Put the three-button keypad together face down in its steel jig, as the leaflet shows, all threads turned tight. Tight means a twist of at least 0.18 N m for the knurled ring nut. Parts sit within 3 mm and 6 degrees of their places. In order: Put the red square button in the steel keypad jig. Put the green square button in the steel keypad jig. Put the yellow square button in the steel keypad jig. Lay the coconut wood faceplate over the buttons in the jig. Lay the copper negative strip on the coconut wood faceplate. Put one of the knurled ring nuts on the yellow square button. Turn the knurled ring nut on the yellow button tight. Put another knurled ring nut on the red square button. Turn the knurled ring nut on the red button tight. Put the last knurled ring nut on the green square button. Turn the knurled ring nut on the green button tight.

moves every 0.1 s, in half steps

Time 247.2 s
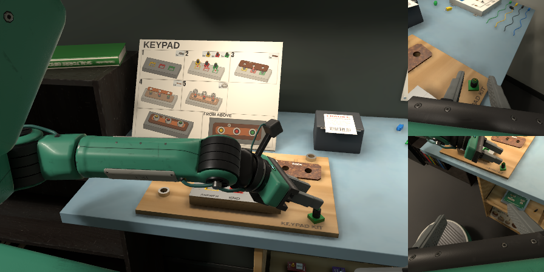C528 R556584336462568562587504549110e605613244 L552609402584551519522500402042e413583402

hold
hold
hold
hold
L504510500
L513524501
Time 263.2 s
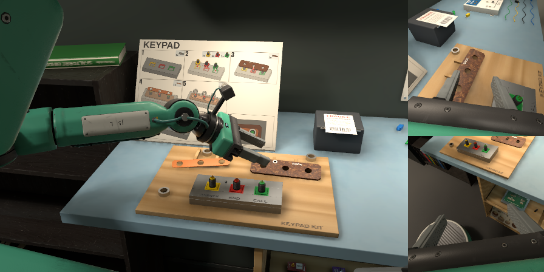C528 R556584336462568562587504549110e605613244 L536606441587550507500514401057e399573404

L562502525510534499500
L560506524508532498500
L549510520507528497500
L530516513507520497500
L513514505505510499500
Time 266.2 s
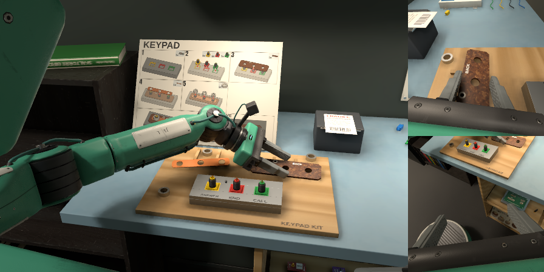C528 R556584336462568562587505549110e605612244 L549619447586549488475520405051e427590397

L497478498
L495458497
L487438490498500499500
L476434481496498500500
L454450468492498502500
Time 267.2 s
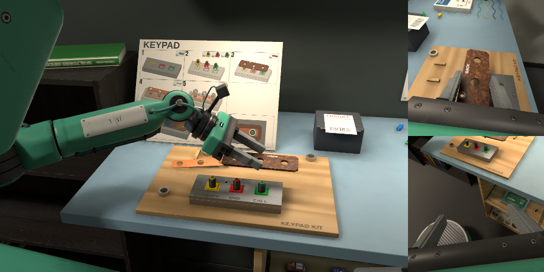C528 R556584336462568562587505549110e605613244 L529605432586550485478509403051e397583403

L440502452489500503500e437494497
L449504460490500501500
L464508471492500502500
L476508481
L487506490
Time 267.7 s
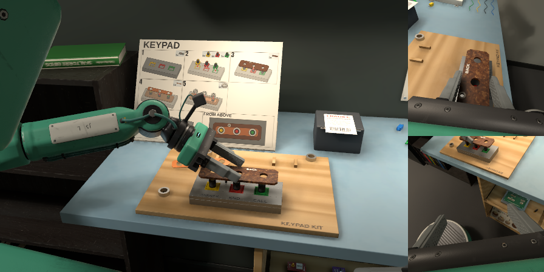C528 R556584336462568562587505549110e605613244 L518606423585550482479501402051e383583401

hold
hold
hold
L498502499
L498508499
L498514499
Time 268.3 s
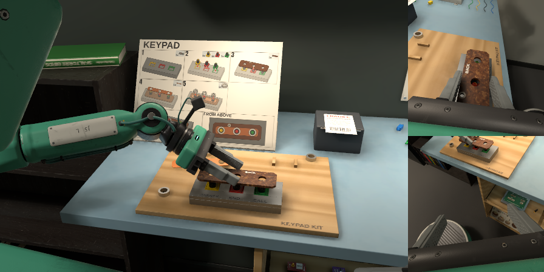C528 R556584336462568562587504549110e605613244 L518608422585550482479501402051e383584401

L498514499
L498510499
L498506499
L497504498
hold
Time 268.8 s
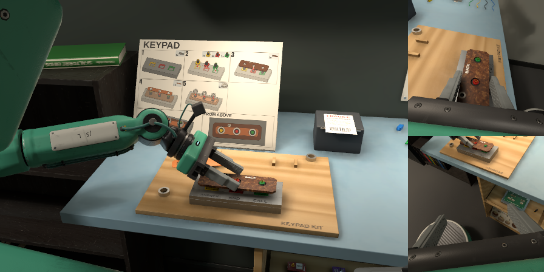C528 R556584336462568562587504549110e605613244 L518611422585550482479501402051e383585401

hold
hold
L498504499
L498512499
L498514499
L498510499
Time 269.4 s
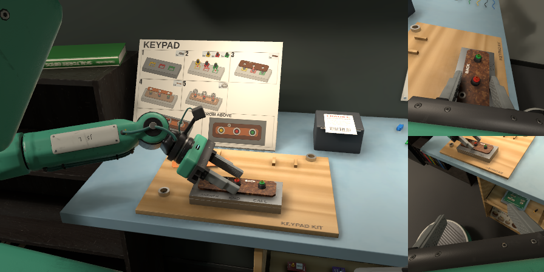C528 R556584336462568562587504549110e605613244 L518614422585550482479501402051e383587401

L498504499
L497502498
hold
hold
hold
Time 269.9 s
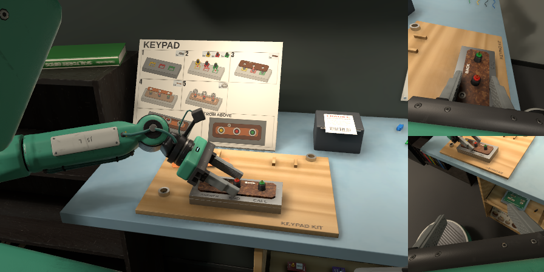C528 R556584336462568562587504549110e605613244 L518615422585550482479501402051e383587401

L498500499500500500511
hold
hold
hold
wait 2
L496476502
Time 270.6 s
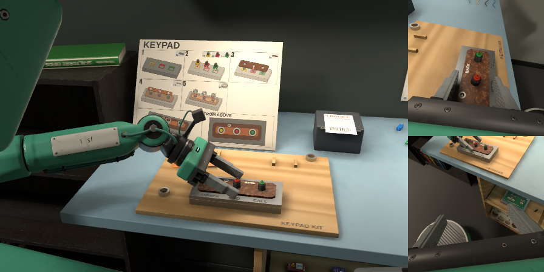C528 R556584336462568562587504549110e605613244 L518615422585550482479501402062e383588400

L491456511503498499478
L475454534513494498500
L461464558521488496500
L453478575524486495500
L450490580524486495500
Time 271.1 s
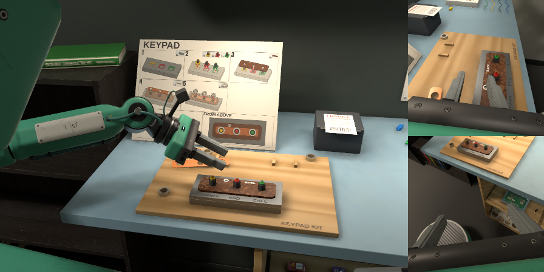C528 R556584336462568562587504549110e605613244 L509605436587549497487516402040e377582400

L450498580524486498500
L451500578523486500500
L456504569522488499500e481496496
L463510557519490500500e486498496
L475514538513492501500e490502497
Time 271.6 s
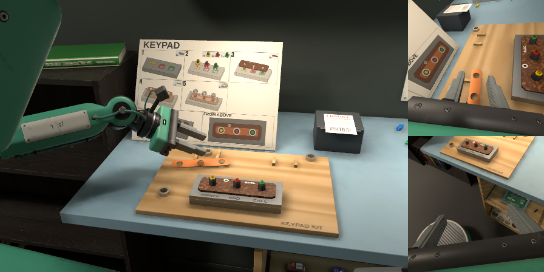C528 R556584336462568562587504549110e605613244 L498607455586548516498535406040e371582399

L485516521508496502500e499512497
L492510509503498502500e501508498
L497502501
hold
hold
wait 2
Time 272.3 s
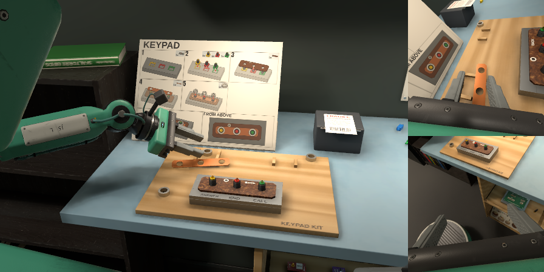C528 R556584336462568562587504549110e605613244 L497609457586548518499537407040e370582398

L498514499
L498530499497500501500
L498536499
L499534497499500502500
L498526496
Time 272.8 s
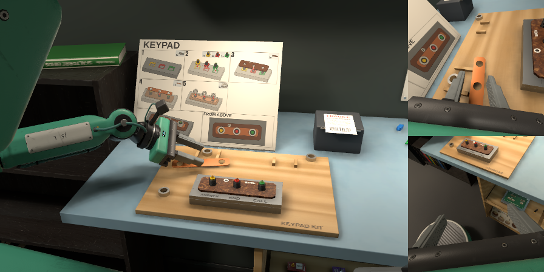C528 R556584336462568562587504549110e605613244 L497617457585549517499536407040e371586398

L497516498
L498508499
L498504499
hold
hold
hold
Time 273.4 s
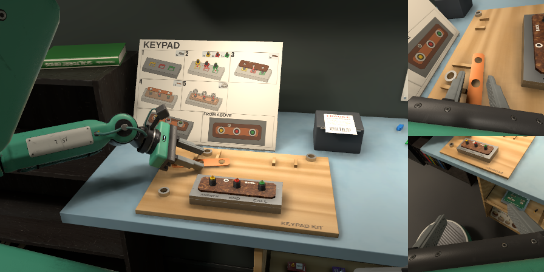C528 R556584336462568562587504549110e605613244 L497619457585549517499536407040e371588398

L498504499500498500460
hold
L500500500500500500500
hold
hold
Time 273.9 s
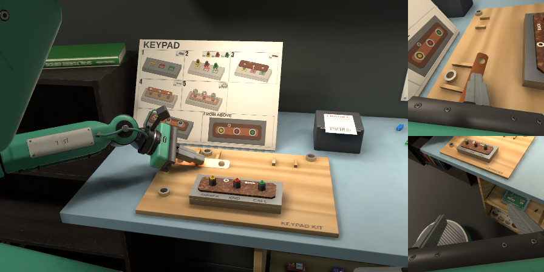C528 R556584336462568562587504549110e605613244 L497620457585549518499535406000e371588398

hold
hold
L497498498500500500540
hold
hold
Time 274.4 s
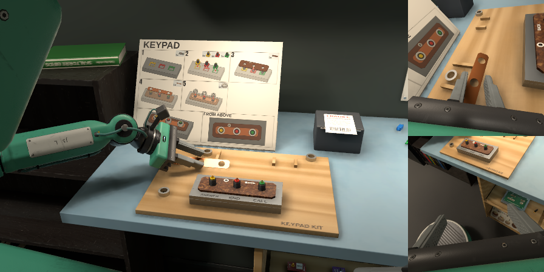C528 R556584336462568562587504549110e605613244 L497619458585549518499536407038e371588398

hold
hold
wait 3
L500492496
L500480496
L499464497
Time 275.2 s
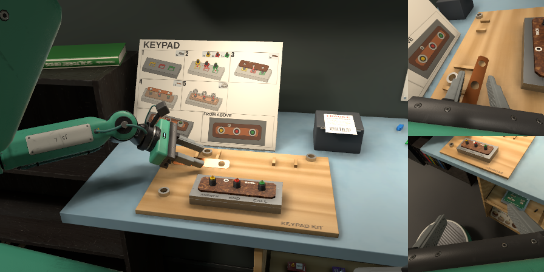C528 R556584336462568562587504549110e605613244 L497616457585549518499535406040e371586398

L498460496
L497464498
L498474499
L498484499
L499492497
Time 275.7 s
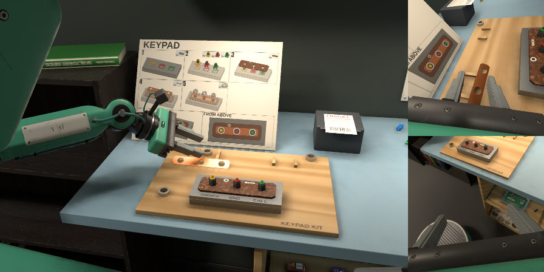C528 R556584336462568562587504549110e605613244 L497610457585549518499535406040e370583398

hold
hold
L498484499
L498474499
L498482499
L497504498
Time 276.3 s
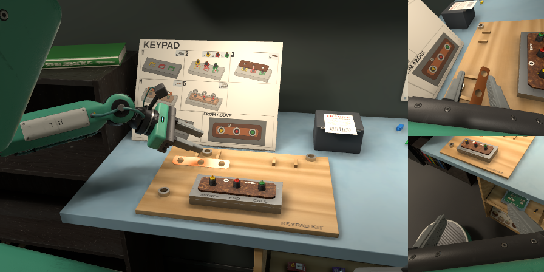C528 R556584336462568562587504549110e605613244 L497606457585549518499535406040e370581399

L498514499
L498516499
L499510497
hold
hold
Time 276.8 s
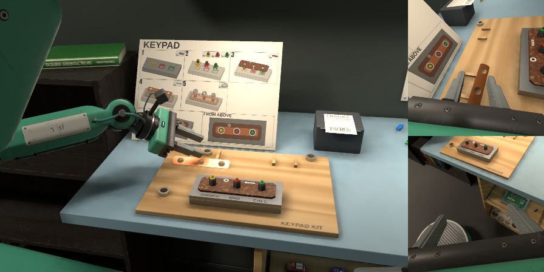C528 R556584336462568562587504549110e605613244 L497610457585549518499535406040e371583398

hold
L497484501493504503500
L497472501485506505500
L501478503480510507500
L501494505473514510500
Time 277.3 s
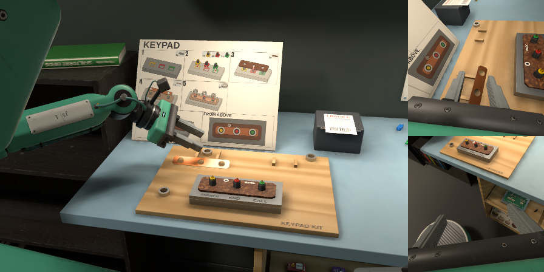C528 R556584336462568562587504549110e605613244 L497606458584555506492524403040e374581400

L500510504471516510500
L499520502472516511500
L498524499478514510500
L498520499484510507500
L497512498491504504500
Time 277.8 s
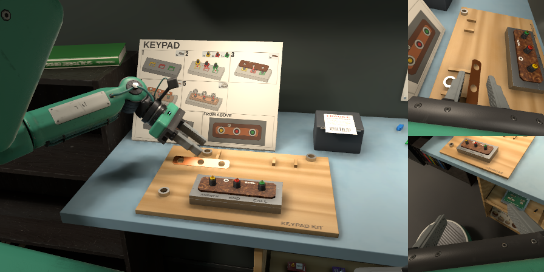C528 R556584336462568562587504549110e605613244 L497612459578560484479502402040e387582402

hold
hold
hold
L498514499
L498530499
L498536499
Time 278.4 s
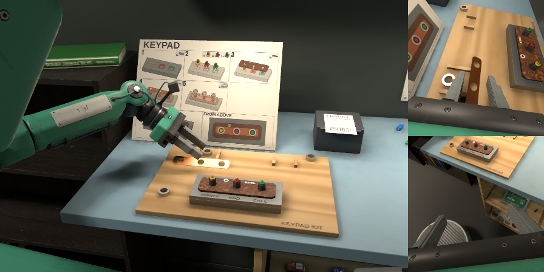C528 R556584336462568562587504549110e605613244 L497615458578561484479501402040e388584402

L498532499
L498524499
L497516498
L497508498
hold
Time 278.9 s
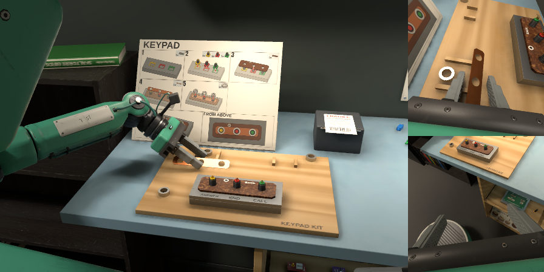C528 R556584336462568562587504549110e605613244 L497621459578561484479501402040e388587401

L498500499
L498500499500500500486
hold
hold
hold
L498500496
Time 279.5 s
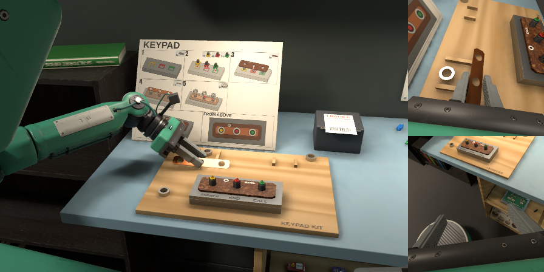C528 R556584336462568562587504549110e605613244 L497621459578560484479501402026e388587401

L498500492
L497500489
L496500488
L494500490502500501514
L497502493
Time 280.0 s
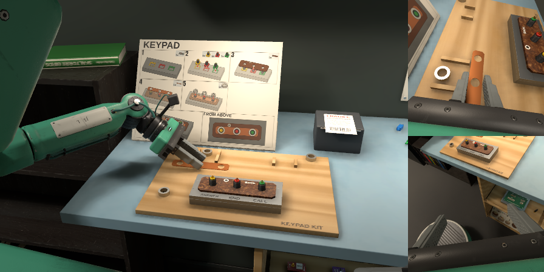C528 R556584336462568562587504549110e605613244 L497621457578561484479501402032e386587401

hold
hold
L498502499
Le505492503
hold
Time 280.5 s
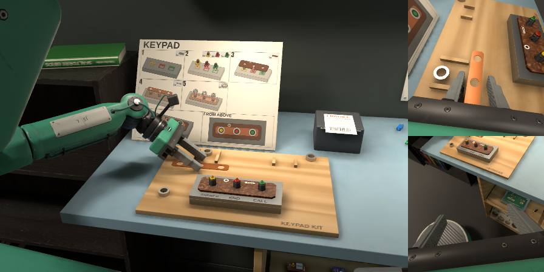C528 R556584336462568562587504549110e605613244 L497621456578561484479501402040e386586401

hold
hold
L498504499
L499506502499500502460
hold
hold
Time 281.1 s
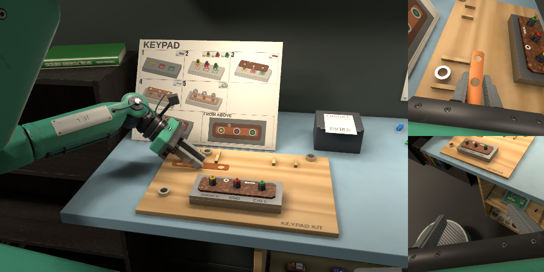C528 R556584336462568562587504549110e605613244 L497621457578561484479501402025e386586401

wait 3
L499486497
L499464497
L503436490
L508426479
L522442455
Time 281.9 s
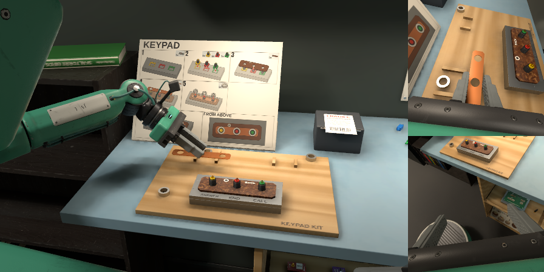C528 R556584336462568562587504549110e605613244 L498611455577561484479501402025e385580402

L536462435
L542484425
L543492423
L544496422
L542498425
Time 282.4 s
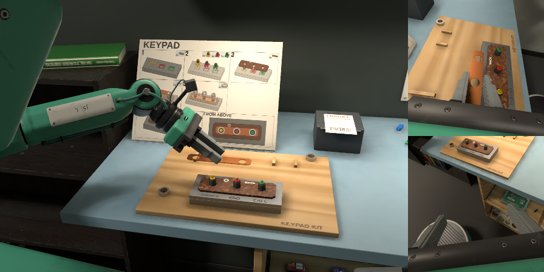C528 R556584336462568562587504549110e605613244 L510606436577561484479501402025e384577402

L537500434
L528504445
L519506460
L511506474
L505504487
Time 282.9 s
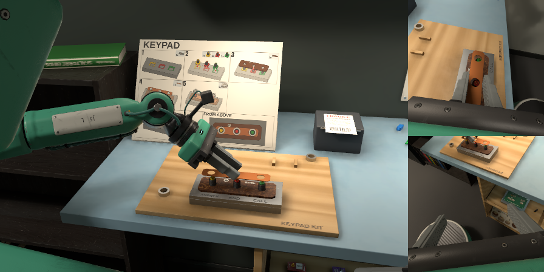C528 R556584336462568562587505549110e605613244 L517608423578561484479501402025e386576403

hold
hold
L497498498
hold
L497504498
L498508499500502500500
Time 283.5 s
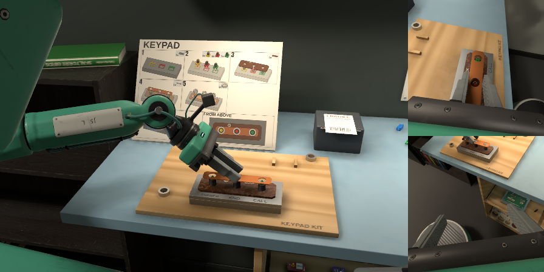C528 R556584336462568562587504549110e605613244 L518609422577561484479500402025e386577403

L498512499
L498512499
L497510498
L497506498
hold
